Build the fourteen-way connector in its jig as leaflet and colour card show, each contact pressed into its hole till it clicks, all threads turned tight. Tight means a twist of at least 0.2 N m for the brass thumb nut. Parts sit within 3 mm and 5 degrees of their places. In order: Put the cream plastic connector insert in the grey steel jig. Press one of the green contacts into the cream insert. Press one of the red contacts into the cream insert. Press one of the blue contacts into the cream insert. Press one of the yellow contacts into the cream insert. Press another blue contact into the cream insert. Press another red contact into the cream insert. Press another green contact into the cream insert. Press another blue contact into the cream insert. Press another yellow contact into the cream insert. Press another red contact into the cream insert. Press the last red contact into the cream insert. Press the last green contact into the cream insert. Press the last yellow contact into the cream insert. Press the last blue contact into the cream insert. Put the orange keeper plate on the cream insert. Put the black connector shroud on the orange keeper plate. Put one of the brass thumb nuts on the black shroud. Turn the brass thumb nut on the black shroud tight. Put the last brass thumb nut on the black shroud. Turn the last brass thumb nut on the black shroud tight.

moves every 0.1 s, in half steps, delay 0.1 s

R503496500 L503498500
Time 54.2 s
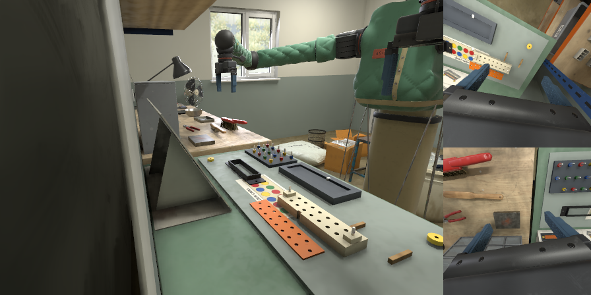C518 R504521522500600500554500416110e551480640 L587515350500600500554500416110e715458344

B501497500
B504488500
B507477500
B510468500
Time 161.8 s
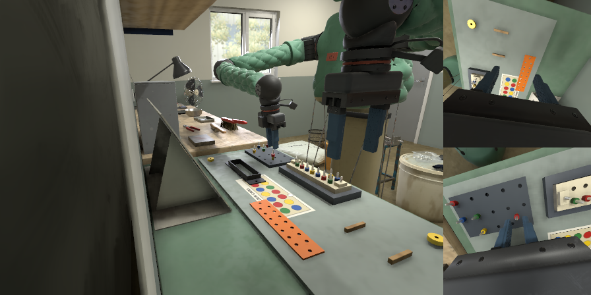C518 R546568453507600502535500406024e505493572 L553537340500600500406500465072e676470377

R503492502495500514500
R500496503
R500496503499500502500
hold
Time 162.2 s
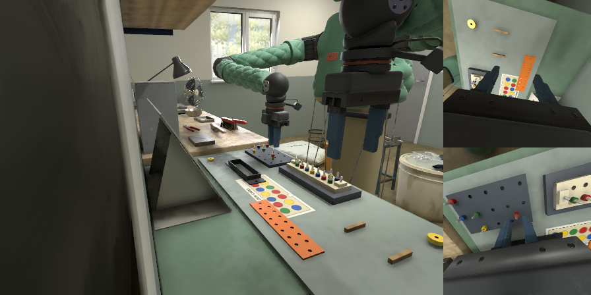C518 R546567453500600500535500406024e505491572 L553537340500600500406500465072e675470377

hold
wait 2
R500512503
R500528503
R502532504
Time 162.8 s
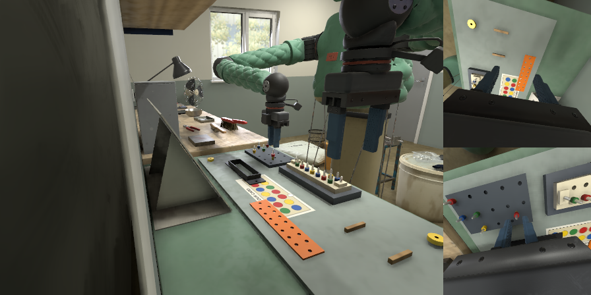C518 R546569454500600500535500406024e505493572 L553536340500600500406500465072e676470377

R501528506
R501516506
hold
hold
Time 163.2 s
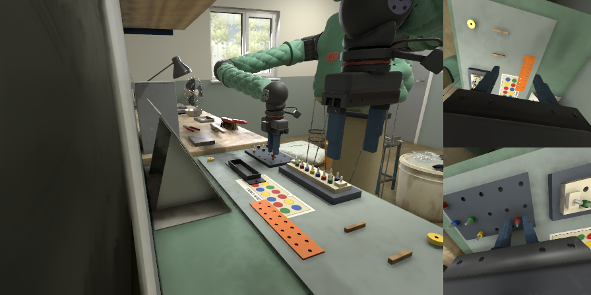C518 R546575454500600500535500406024e506495572 L553537340500600500406500465072e676470377

hold
hold
R500498503500500500476
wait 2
R502496501
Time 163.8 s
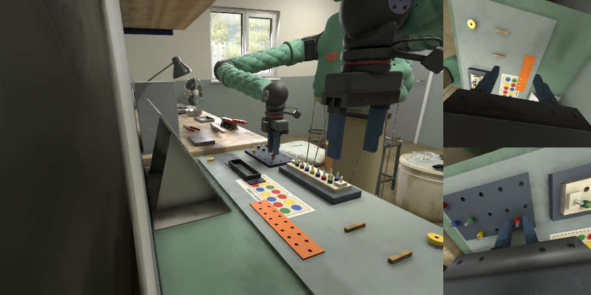C518 R546575454500600500535500406021e506495572 L553537340500600500406500465072e676470377

hold
R500496503
R500486503
R500470503
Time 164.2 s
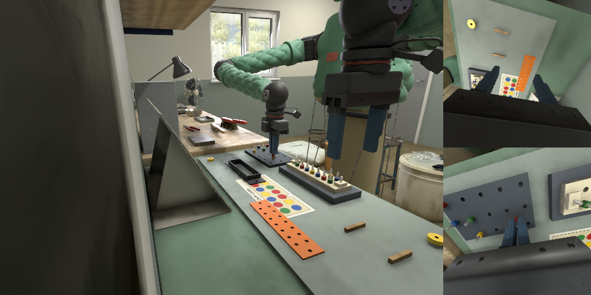C518 R546575454500600500535500406005e506495572 L553537340500600500406500465072e676470377

R504450498
R511432485
R524438460
R540462430
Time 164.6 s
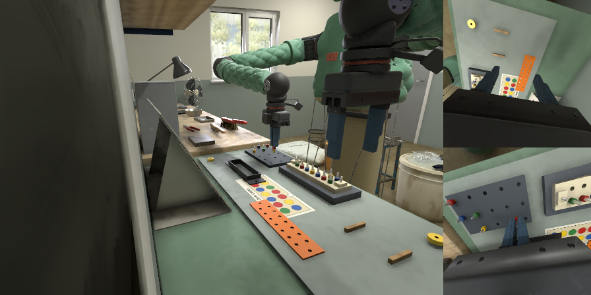C518 R547563451500600500535500406005e506489567 L553536340500600500406500465072e676470377

R553486410
R556494405
R556494405
R554492408
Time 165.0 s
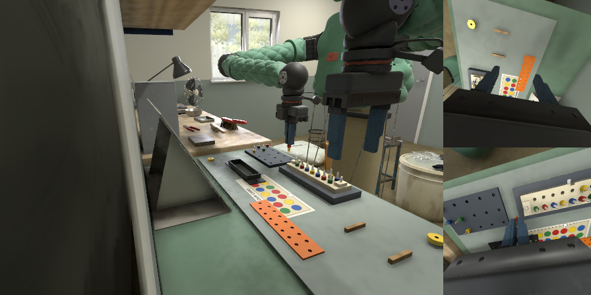C518 R559560431501600501535501406005e516489546 L553537340500600500406500465072e675470377

R554490408
R552492411
R545504424
R532522449
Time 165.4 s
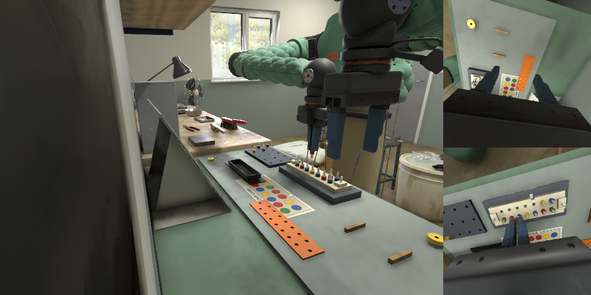C518 R570560410501600501535501406005e529489528 L553536340500600500406500465072e675470377

R517534473
R506536492
R502528501
hold
